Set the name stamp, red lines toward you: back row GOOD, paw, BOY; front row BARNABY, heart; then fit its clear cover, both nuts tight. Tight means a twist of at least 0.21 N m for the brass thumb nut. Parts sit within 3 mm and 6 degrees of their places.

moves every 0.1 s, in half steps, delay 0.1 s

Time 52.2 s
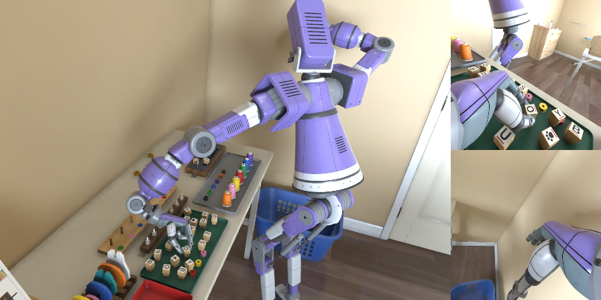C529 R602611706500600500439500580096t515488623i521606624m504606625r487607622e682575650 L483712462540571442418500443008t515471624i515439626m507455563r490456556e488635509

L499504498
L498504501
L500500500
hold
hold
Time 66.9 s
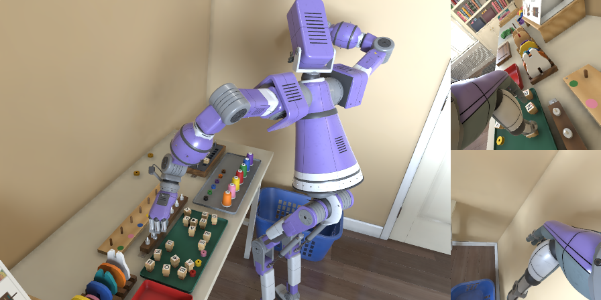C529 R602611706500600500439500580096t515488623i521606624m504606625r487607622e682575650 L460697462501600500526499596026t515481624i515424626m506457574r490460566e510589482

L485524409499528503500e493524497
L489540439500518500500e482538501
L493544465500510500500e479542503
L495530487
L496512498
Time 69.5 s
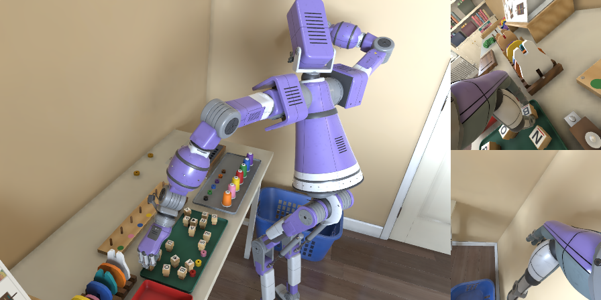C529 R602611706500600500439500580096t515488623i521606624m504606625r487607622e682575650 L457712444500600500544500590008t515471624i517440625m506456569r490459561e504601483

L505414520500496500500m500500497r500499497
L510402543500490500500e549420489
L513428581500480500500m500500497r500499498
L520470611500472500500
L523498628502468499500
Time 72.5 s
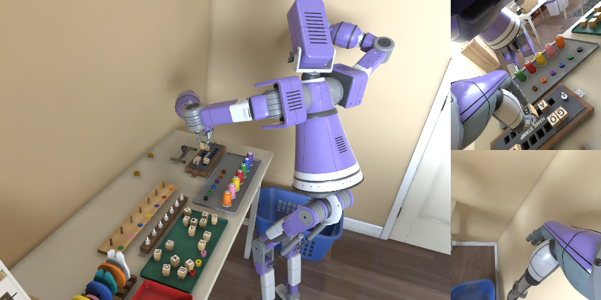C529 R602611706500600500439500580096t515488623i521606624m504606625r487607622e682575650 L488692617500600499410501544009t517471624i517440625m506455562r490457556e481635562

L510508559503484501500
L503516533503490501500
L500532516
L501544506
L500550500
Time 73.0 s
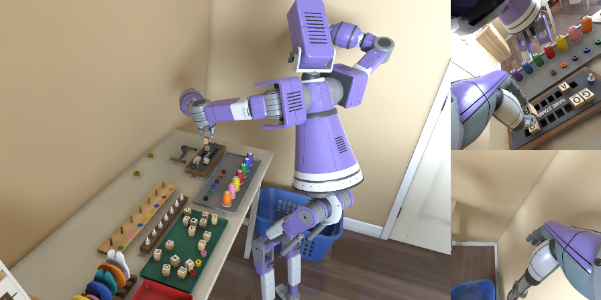C529 R602611706500600500439500580096t515488623i521606624m504606625r487607622e682575650 L490696632501600500405501532009t517471624i517440625m506455562r490457556e486637575

L499548498
L499530498t500483495
hold
hold
hold
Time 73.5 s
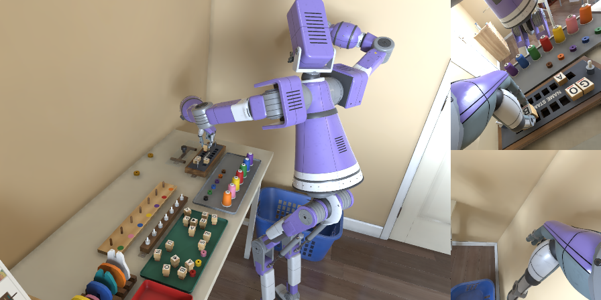C529 R602611706500600500439500580096t515488623i521606624m504606625r487607622e682575650 L490705632500600500405500532009t516471624i517440625m506455562r490457556e489640577

L500502500500498500500
L498504501500496500500
L498506501
L500508500
L500510500
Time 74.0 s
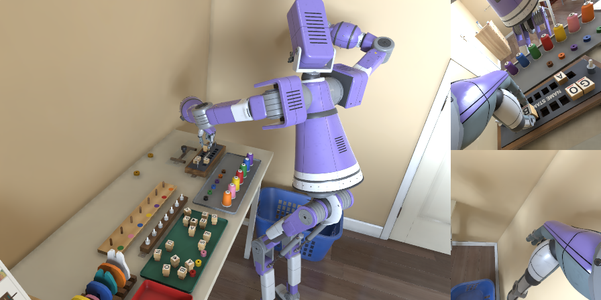C529 R602611706500600500439500580096t515488623i521606624m504606625r487607622e682575650 L490706632500600500405500530009t516471624i517440625m506455562r490457556e489640577

L500512500
L500512500
L500510500
L500510500
L500510500
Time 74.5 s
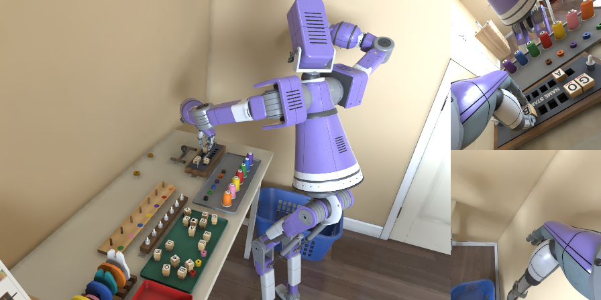C529 R602611706500600500439500580096t515488623i521606624m504606625r487607622e682575650 L490708632500600500405500530009t516471624i517440625m506455562r490457556e490641578

L500512500
L500510500
L500508500
hold
hold
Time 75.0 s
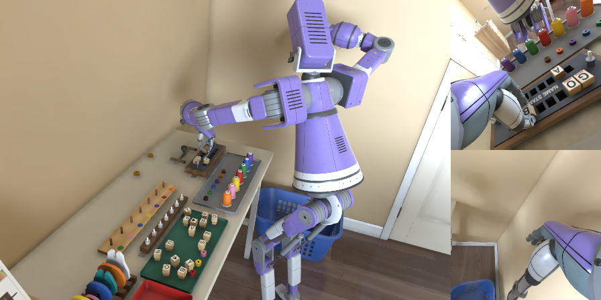C529 R602611706500600500439500580096t515488623i521606624m504606625r487607622e682575650 L490711632500600500405500530009t516471624i517440625m506455562r490457556e491642579

L500502500t501487497i501512496
Lt500496499i500504499
Lt500501500i500499500
L500500500500498500500t500501500
Lt500501500i500498500
L500496500t500502500i500498500
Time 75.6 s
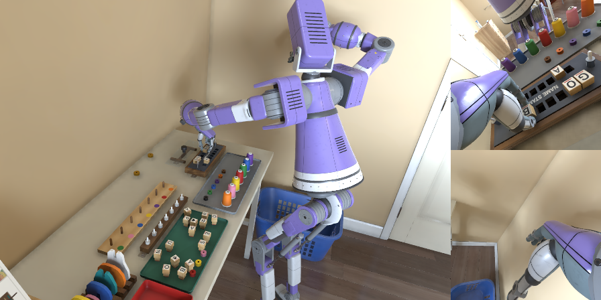C529 R602611706500600500439500580096t515488623i521606624m504606625r487607622e682575650 L490711632500600500404500529012t516474624i516438626m506455562r490457556e491642579

L502486499t500505500i500492500m500500502r500501502
L501470497t500510500i500487500r500501505
L503442482500492500500t500507500i499489500m500502507r500501505
L503424459500482500500t500503500m500502508r500501505
L507444421500468500500m500501508r500501505
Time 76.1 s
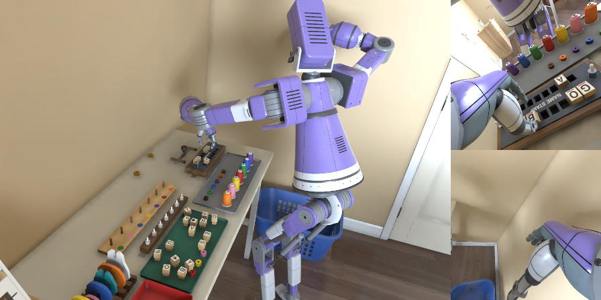C529 R602611706500600500439500580096t515488623i521606624m504606625r487607622e682575650 L490702630500600500403500526026t515482624i516426626m506457567r490458561e488640574

L511478393500458500500r500501504
L515498377499450498500m500499503r500501503
L514500380499450498500
L514500380499450498500
L516500379501450497500
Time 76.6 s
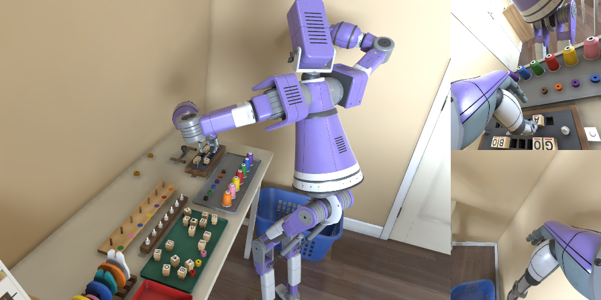C529 R602611706500600500439500580096t515488623i521606624m504606625r487607622e682575650 L494697602499600500401499487026t515481624i515425626m506456574r490460566e480636536

L516500379501450497500
L514500380499450498500
L513502378499450498500
L513502378500450500500
L512500381500450500500e557390431
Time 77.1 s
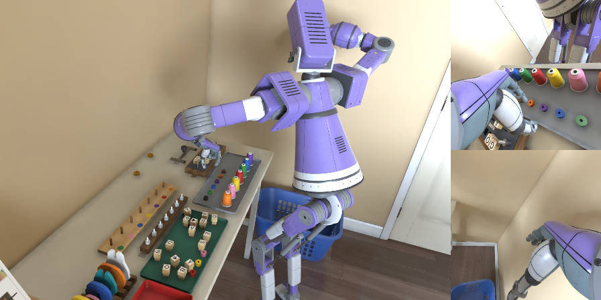C529 R602611706500600500439500580096t515488623i521606624m504606625r487607622e682575650 L498697571500600500417500445026t515481624i515425626m506456574r490460566e487613502

L512500381500450500500
L512500381502450499500
L511500379500452500500
L512500381500452500500
L515500377499450498500e599474439
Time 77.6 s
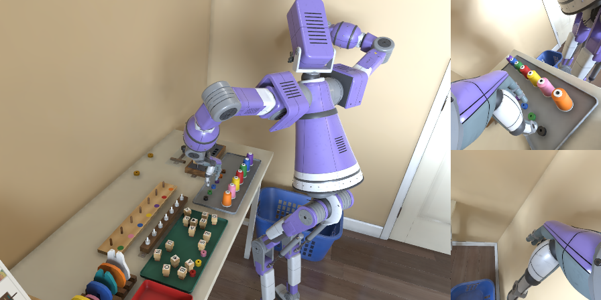C529 R602611706500600500439500580096t515488623i521606624m504606625r487607622e682575650 L501697540500600500449500414026t515481624i515425626m506456574r490460566e504589487

L516500379499450498500
L516504383500452500500
L513514397500458500500
L511526417499466498500
L507538442499476498500
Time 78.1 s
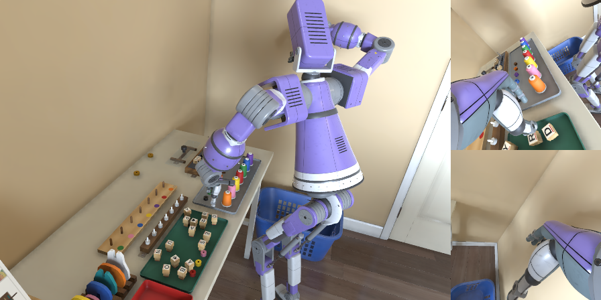C529 R602611706500600500439500580096t515488623i521606624m504606625r487607622e682575650 L505699511500600501489501401026t515481624i515425626m506456574r490460566e529586474

L506544466499486498500
L501530486
hold
L500500500498500501500
hold
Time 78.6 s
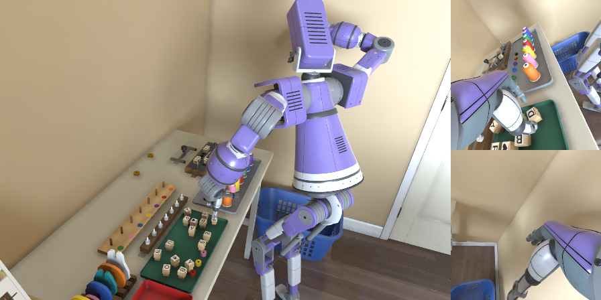C529 R602611706500600500439500580096t515488623i521606624m504606625r487607622e682575650 L506706504500600500498500400026t515481624i515425626m506456574r490460566e532592471

hold
L498514501t500497500i500503500
L498528501t500495500i500505500
L498530501i500505500e497530495
L500524500t500496500i500505500
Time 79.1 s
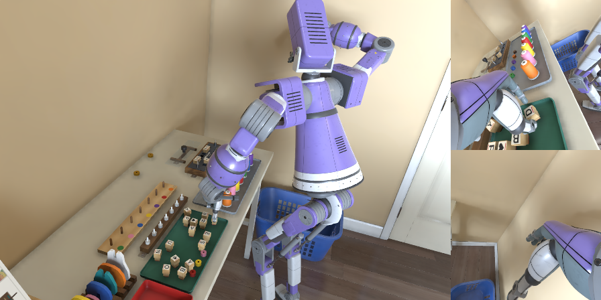C529 R602611706500600500439500580096t515488623i521606624m504606625r487607622e682575650 L506709504500600500498500400021t515478624i515428626m506456574r490460566e531594470

L500514500t500496500i500506500
Lt500496500i500506500
Lt500496500i500506500
Lt499496500i500506500
Lt499496500i500506500
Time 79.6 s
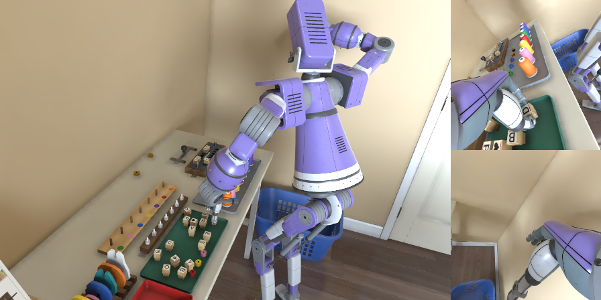C529 R602611706500600500439500580096t515488623i521606624m504606625r487607622e682575650 L506712504500600500498500400011t516473624i515436626m507456574r490460566e531598470

Lt500499500i500502500
Lt501493498i501508497m500500499r500500499
Lt501486496i502514495m500500497r500500497
Lt502482494i503517493
Li503516494m500500497r500500497
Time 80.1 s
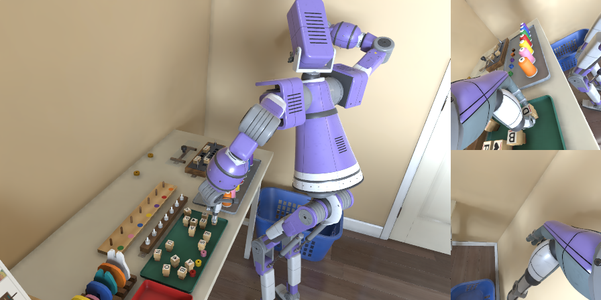C529 R602611706500600500439500580096t515488623i521606624m504606625r487607622e682575650 L506712504500600500498500400008t515471624i515439625m507456572r490460564e531598470

L500496500t502482495i503517494m500500497r500500497
L500474500m500500497
L499446503m500500497r500500497
L498424520
L493416544500502500500m500500497r500499497
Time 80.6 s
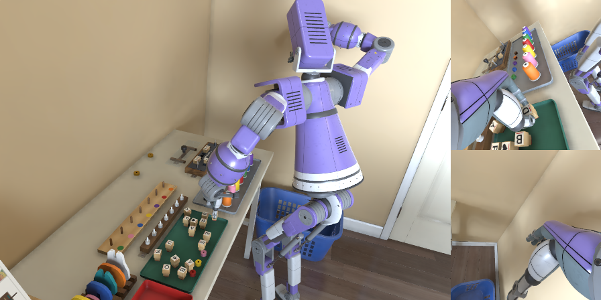C529 R602611706500600500439500580096t515488623i521606624m504606625r487607622e682575650 L506704505500600500498500400008t515470624i516439625m507456568r490459560e533593470

L488434577500506500500
L483462604500508500500m500500497r500499498
L480484622502510499500
L481494623502510499500m500499497r500499499
L481500623503510501500
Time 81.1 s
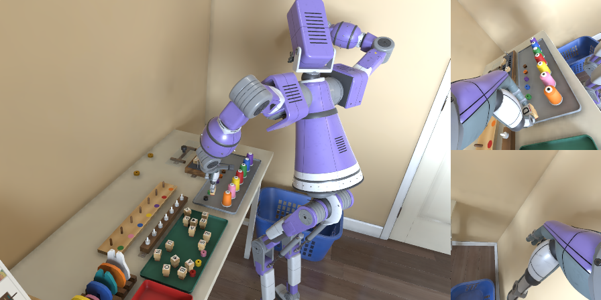C529 R602611706500600500439500580096t515488623i521606624m504606625r487607622e682575650 L502692529500600500491500400008t515470624i516439625m507456564r490458557e524580478

L480500619501508502500
L479500620501508502500
L479500620500508500500
L481500612501508502500
L483498601501508502500
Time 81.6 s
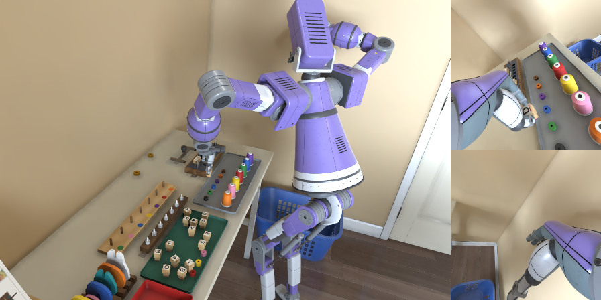C529 R602611706500600500439500580096t515488623i521606624m504606625r487607622e682575650 L496692559501600499484499401008t515470624i516439625m507455562r490457556e500583493

L483498592503506501500
L484498591503506501500
L484500591501506502500
L482498599501508502500
L479498613503510501500
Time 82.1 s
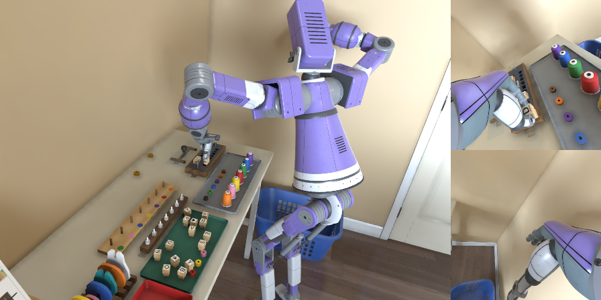C529 R602611706500600500439500580096t515488623i521606624m504606625r487607622e682575650 L492692583500600499478499402008t515470624i516439625m507455562r490457556e485585514

L480498622503510501500
L480500626502510499500
L483510615502508499500e483528596
L486526597501506502500e486542578
L489530567501506502500e490540557
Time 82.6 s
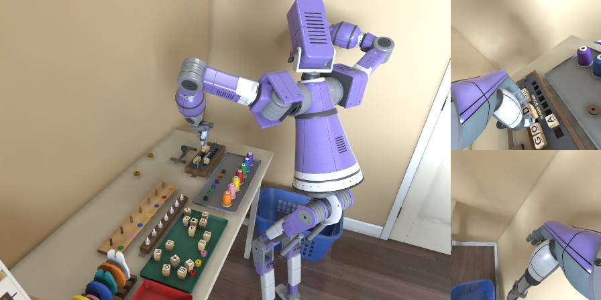C529 R602611706500600500439500580096t515488623i521606624m504606625r487607622e682575650 L487694613501600499471500404008t515470624i516439625m507455562r490457556e478588542

L491524543
L493528523
L498544508
L498542501
L499522498
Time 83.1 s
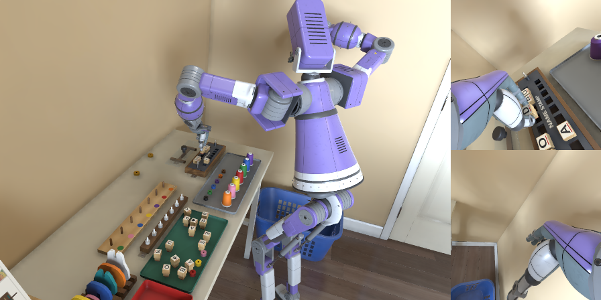C529 R602611706500600500439500580096t515488623i521606624m504606625r487607622e682575650 L486703621500600499469499405008t515470624i516439625m507455562r490457556e476598552

hold
hold
hold
L498502501
L498504501500498500500
L500508500
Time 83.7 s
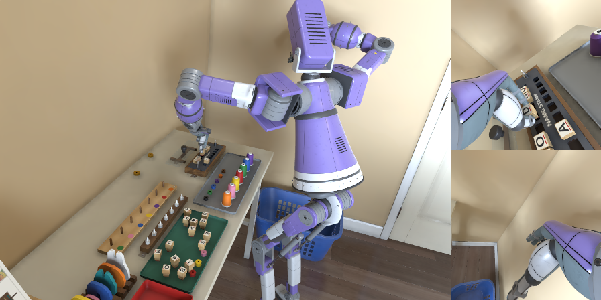C529 R602611706500600500439500580096t515488623i521606624m504606625r487607622e682575650 L486705621500600500469500405008t515470624i516439625m507455562r490457556e475600552

L500508500
L500510500
L500510500
L500510500
L500510500t503483495r500499499
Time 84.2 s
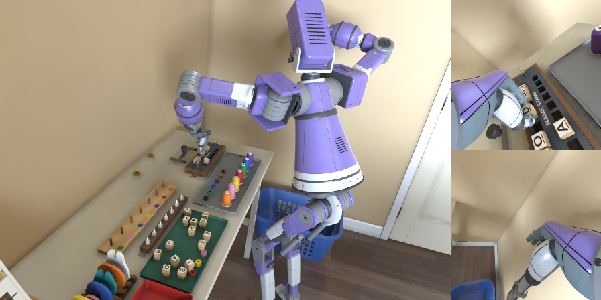C529 R602611706500600500439500580096t515488623i521606624m504606625r487607622e682575650 L486707621500600500470500405008t515470624i516439625m507455562r490457556e475602552

L500510500
L500510500
L500510500
L500512500
hold
